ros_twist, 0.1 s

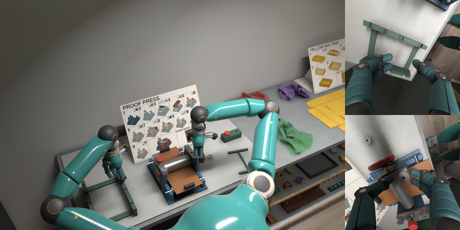R 386 -174 164, 0 -1 -100, -87 50 -1, 34, tips 0 -26 145, 12 25 146, -12 25 146. L 454 184 181, -1 -1 -100, -98 -20 1, 42, tips 0 30 146, 12 -29 146, -12 -29 146. Base. Camera -372 443 1177, 65 -42 -63, -54 -84 0

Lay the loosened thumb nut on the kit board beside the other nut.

right_twist: {linear: {x: -0.006, y: -0.002, z: -0.004}, angular: {x: 0.04, y: -0.01, z: -2.21}}
right_gripper: {position: 0.033}
right_thumb: {thumb_x: 0.000, thumb_y: 0.012, thumb_z: 0.000}
right_index: {index_x: 0.000, index_y: -0.021, index_z: 0.000}
right_middle: {middle_x: 0.000, middle_y: -0.016, middle_z: 0.000}
left_twist: {linear: {x: 0.000, y: 0.000, z: 0.000}, angular: {x: 0.00, y: 0.00, z: 0.00}}
left_gripper: {position: 0.042}
left_thumb: {thumb_x: 0.000, thumb_y: 0.000, thumb_z: 0.000}
left_index: {index_x: 0.000, index_y: 0.000, index_z: 0.000}
left_middle: {middle_x: 0.000, middle_y: 0.000, middle_z: 0.000}
cmd_vel: {linear: {x: 0.000, y: 0.000}, angular: {z: 0.00}}
